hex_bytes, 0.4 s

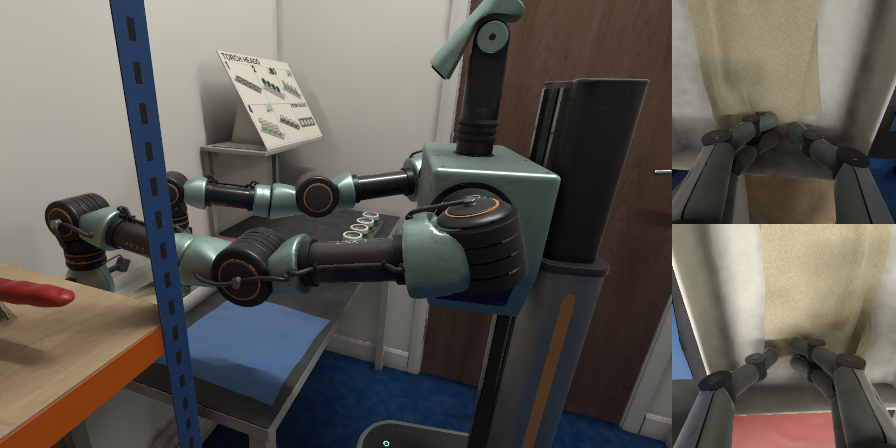R -355 443 765, -1 100 0, -94 -1 33, 11, tips 0 -15 145, 12 14 147, -12 14 147. L -434 442 569, -5 100 -2, 94 4 -34, 12, tips 0 15 145, 12 -14 147, -12 -14 147. Base. Camera 1216, 1 34 94, 100 -3 0

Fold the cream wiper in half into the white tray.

80480381B7F5811803E7A80080080080080080080080080080880181A800800800E6F800800800800800800800800800800800800
